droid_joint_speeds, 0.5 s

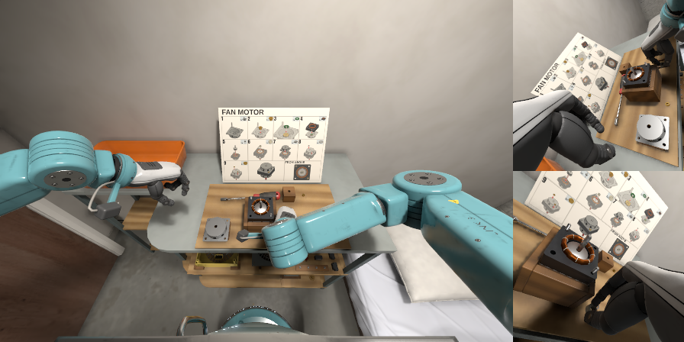R joints 74 20 -104 126 31 -110 127, 362 -73 69, 0 0 -100, 93 -38 0, 2, tips 15 34 124, 16 59 125, 7 44 64. L joints 62 70 -56 136 68 -64 24, 398 207 203, 0 0 -100, -77 64 0, 12, tips 15 -27 125, 15 -66 126, 6 -43 74. Torso joints 320. Base. Head 0 47. Camera 143 0 575, 68 0 -73, 0 -100 0

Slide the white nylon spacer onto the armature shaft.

[0.64, -0.05, 0.05, -0.04, 0.48, 0.45, -0.43, 1.00, 0.000, 0.000, 0.000, 0.000, 0.000, 0.000, 0.000, 0.000, 0.000, 0.01, 0.00, 0.00, 0.00, 0.01, 0.00, 0.00, 0.87, 0.000, 0.000, 0.000, 0.000, 0.000, 0.000, 0.000, 0.000, 0.000, -0.002, 0.000, 0.000, 0.000, 0.00, 0.00]
